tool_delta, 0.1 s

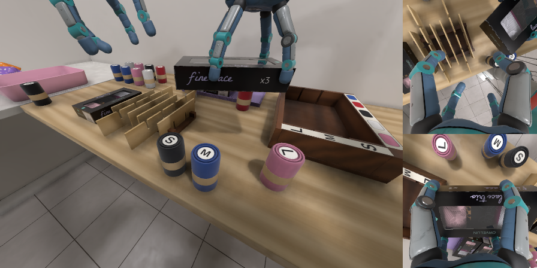R 72 53 257, -3 100 -2, -68 -1 73, 126, tips 0 -72 122, 72 0 123, 0 73 122, -73 0 122. L -138 15 265, 27 96 -1, 96 -27 -5, 68, tips 0 60 123, 63 0 123, 0 -22 123, -62 0 123. Base. Camera 213, 0 62 79, 100 0 0

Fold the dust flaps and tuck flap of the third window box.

R500501500500500500491t499515504i481503505m493475506r518502505 L500499500500500500501t500500500i500500500m500500500r500500500 B505494580
